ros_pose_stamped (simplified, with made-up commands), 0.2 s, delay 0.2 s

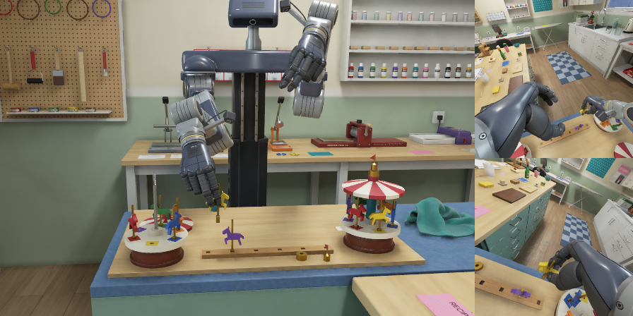R 738 -181 171, 7 27 -96, 100 -7 5, 3, tips 15 37 124, 23 54 126, 6 55 125, -10 43 56, -22 42 50. L 666 -5 434, 0 -50 -87, -100 0 0, 47, tips 15 -16 125, 24 -78 125, 7 -78 125, -10 -41 66, -21 -39 60. Base. Camera 1675 -220 470, -97 10 -21, 10 100 1
right_pose: {position: {x: 0.7383, y: -0.1807, z: 0.1711}, orientation: {x: -0.721, y: -0.679, z: -0.120, w: 0.076}}
right_gripper: {position: 0.0026}
right_thumb: {thumb_x: 0.0150, thumb_y: 0.0368, thumb_z: 0.1241}
right_index: {index_x: 0.0233, index_y: 0.0539, index_z: 0.1260}
right_middle: {middle_x: 0.0062, middle_y: 0.0548, middle_z: 0.1252}
right_ring: {ring_x: -0.0101, ring_y: 0.0434, ring_z: 0.0556}
right_little: {little_x: -0.0220, little_y: 0.0418, little_z: 0.0504}
left_pose: {position: {x: 0.6664, y: -0.0052, z: 0.4339}, orientation: {x: 0.685, y: -0.681, z: 0.183, w: 0.182}}
left_gripper: {position: 0.0468}
left_thumb: {thumb_x: 0.0151, thumb_y: -0.0162, thumb_z: 0.1246}
left_index: {index_x: 0.0236, index_y: -0.0779, index_z: 0.1255}
left_middle: {middle_x: 0.0068, middle_y: -0.0782, middle_z: 0.1254}
left_ring: {ring_x: -0.0095, ring_y: -0.0407, ring_z: 0.0661}
left_little: {little_x: -0.0213, little_y: -0.0395, little_z: 0.0600}
base: {forward: 0.0000, left: 0.0000, turn_left: 0.000}

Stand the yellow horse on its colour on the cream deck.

right_pose: {position: {x: 0.7563, y: -0.2740, z: 0.1753}, orientation: {x: -0.727, y: -0.672, z: -0.120, w: 0.075}}
right_gripper: {position: 0.0000}
right_thumb: {thumb_x: 0.0172, thumb_y: 0.0558, thumb_z: 0.1168}
right_index: {index_x: 0.0210, index_y: 0.0429, index_z: 0.1217}
right_middle: {middle_x: 0.0053, middle_y: 0.0463, middle_z: 0.1206}
right_ring: {ring_x: -0.0102, ring_y: 0.0437, ring_z: 0.0554}
right_little: {little_x: -0.0212, little_y: 0.0410, little_z: 0.0509}
left_pose: {position: {x: 0.6665, y: -0.0057, z: 0.4338}, orientation: {x: 0.685, y: -0.681, z: 0.183, w: 0.182}}
left_gripper: {position: 0.0472}
left_thumb: {thumb_x: 0.0152, thumb_y: -0.0159, thumb_z: 0.1246}
left_index: {index_x: 0.0236, index_y: -0.0776, index_z: 0.1256}
left_middle: {middle_x: 0.0068, middle_y: -0.0784, middle_z: 0.1254}
left_ring: {ring_x: -0.0099, ring_y: -0.0404, ring_z: 0.0659}
left_little: {little_x: -0.0211, little_y: -0.0395, little_z: 0.0601}
base: {forward: -0.0002, left: -0.0002, turn_left: 0.000}
